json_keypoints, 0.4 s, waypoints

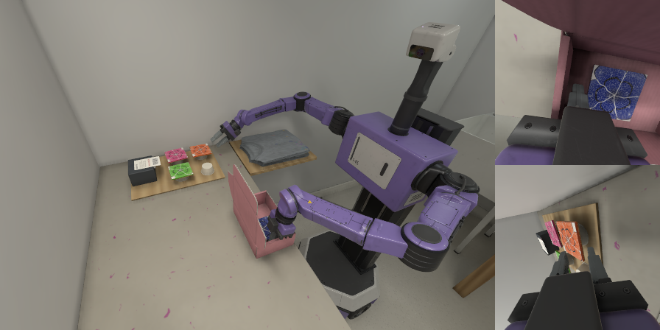R 592 -570 905, 81 -3 -59, -59 2 -81, 38. L 569 57 838, 24 1 -97, 0 -100 -1, 0. Base. Camera 864 459 1562, -33 -72 -61, -92 39 3
{"right": {"points": [495.2, -566.7, 975.0, 609.5, -571.0, 928.3, 575.2, -569.6, 881.0]}, "left": {"points": [539.8, 56.3, 954.2, 568.9, 47.1, 837.7, 568.9, 67.1, 837.8]}, "base": [0.0, 0.0, 0.000]}

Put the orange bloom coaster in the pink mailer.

{"right": {"points": [512.5, -570.6, 964.6, 626.8, -575.2, 918.0, 592.6, -573.9, 870.6]}, "left": {"points": [540.9, 56.5, 947.1, 569.7, 47.4, 830.5, 569.7, 67.5, 830.7]}, "base": [-0.1, 0.0, 0.000]}
